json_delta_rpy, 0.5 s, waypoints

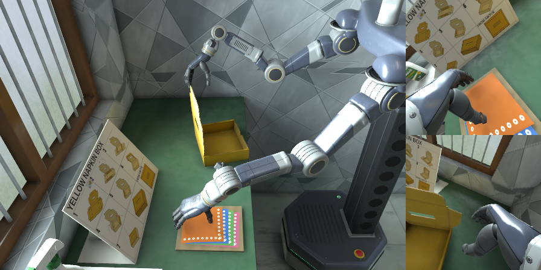R 689 -161 1030, -10 34 -94, 100 2 -10, 66, tips 15 6 124, 21 87 125, 4 87 126, -13 88 121, -28 90 109. L 677 429 842, -1 0 -100, -100 2 1, 89, tips 15 5 124, 21 -99 125, 4 -99 125, -12 -99 121, -28 -99 105. Base. Camera 560 1091 1730, 8 -78 -62, -100 -6 -6

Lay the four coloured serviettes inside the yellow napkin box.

{"right": {"position": {"x": 0.6, "y": 0.7, "z": -0.1}, "rotation": {"roll": -0.4, "pitch": -0.3, "yaw": 0.4}, "thumb": {"thumb_x": 0.0, "thumb_y": 0.1, "thumb_z": 0.0}, "index": {"index_x": -0.3, "index_y": 0.7, "index_z": 0.1}, "middle": {"middle_x": 0.0, "middle_y": 0.1, "middle_z": 0.0}, "little": {"little_x": 0.1, "little_y": 0.1, "little_z": 0.3}}, "left": {"position": {"x": -1.1, "y": 3.1, "z": -17.0}, "rotation": {"roll": 0.2, "pitch": 3.9, "yaw": 0.4}, "thumb": {"thumb_x": 0.9, "thumb_y": -1.1, "thumb_z": 0.9}, "index": {"index_x": 0.1, "index_y": 0.6, "index_z": 0.6}, "middle": {"middle_x": 0.1, "middle_y": -0.8, "middle_z": -0.1}, "ring": {"ring_x": 0.0, "ring_y": 0.2, "ring_z": 0.0}, "little": {"little_x": -0.2, "little_y": -0.8, "little_z": -0.6}}, "base": {"forward": -0.1, "left": 0.6, "turn_left": 0.0}}
